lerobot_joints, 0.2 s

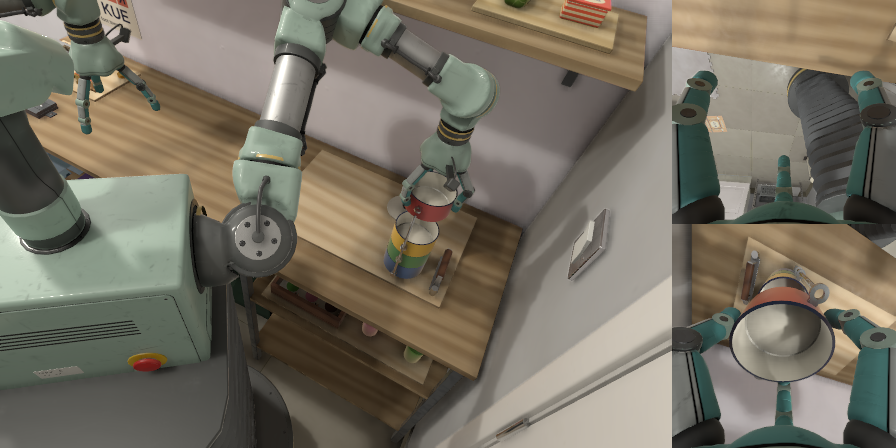R joints 122 13 90 114 40 84 -12, 225 -571 267, 1 -1 -100, 71 71 0, 95, tips 0 -58 146, 47 27 147, -47 27 146. L joints 111 19 -96 88 -107 112 -58, 507 60 299, 0 0 -100, 0 -100 0, 142, tips 0 82 147, 71 -41 147, -71 -41 147. Torso joints 372. Base. Camera -298 -219 854, 61 -19 -77, -18 -98 10
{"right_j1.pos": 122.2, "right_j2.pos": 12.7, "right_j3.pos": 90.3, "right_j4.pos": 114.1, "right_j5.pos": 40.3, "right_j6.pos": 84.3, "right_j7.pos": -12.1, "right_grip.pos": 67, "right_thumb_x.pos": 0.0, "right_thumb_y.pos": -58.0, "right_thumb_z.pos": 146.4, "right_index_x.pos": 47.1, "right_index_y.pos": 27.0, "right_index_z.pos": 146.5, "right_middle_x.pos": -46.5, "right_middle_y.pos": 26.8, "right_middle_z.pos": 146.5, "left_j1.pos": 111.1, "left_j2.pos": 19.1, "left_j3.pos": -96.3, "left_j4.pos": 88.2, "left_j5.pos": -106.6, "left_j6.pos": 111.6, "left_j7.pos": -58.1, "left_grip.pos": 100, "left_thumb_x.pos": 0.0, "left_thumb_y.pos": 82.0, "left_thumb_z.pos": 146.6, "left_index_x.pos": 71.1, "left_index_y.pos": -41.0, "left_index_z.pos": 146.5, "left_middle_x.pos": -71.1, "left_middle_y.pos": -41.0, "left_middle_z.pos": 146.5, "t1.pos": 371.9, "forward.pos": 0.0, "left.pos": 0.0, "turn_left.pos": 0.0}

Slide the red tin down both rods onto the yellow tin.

{"right_j1.pos": 120.6, "right_j2.pos": 13.5, "right_j3.pos": 92.7, "right_j4.pos": 115.4, "right_j5.pos": 44.1, "right_j6.pos": 81.8, "right_j7.pos": -12.9, "right_grip.pos": 56, "right_thumb_x.pos": 0.0, "right_thumb_y.pos": -42.2, "right_thumb_z.pos": 145.6, "right_index_x.pos": 26.9, "right_index_y.pos": 14.3, "right_index_z.pos": 143.5, "right_middle_x.pos": -25.7, "right_middle_y.pos": 14.0, "right_middle_z.pos": 143.4, "left_j1.pos": 111.1, "left_j2.pos": 19.2, "left_j3.pos": -96.3, "left_j4.pos": 88.3, "left_j5.pos": -106.6, "left_j6.pos": 111.6, "left_j7.pos": -58.0, "left_grip.pos": 100, "left_thumb_x.pos": 0.0, "left_thumb_y.pos": 82.0, "left_thumb_z.pos": 146.6, "left_index_x.pos": 71.1, "left_index_y.pos": -41.0, "left_index_z.pos": 146.5, "left_middle_x.pos": -71.1, "left_middle_y.pos": -41.0, "left_middle_z.pos": 146.5, "t1.pos": 371.8, "forward.pos": 0.1, "left.pos": 0.0, "turn_left.pos": 0.0}
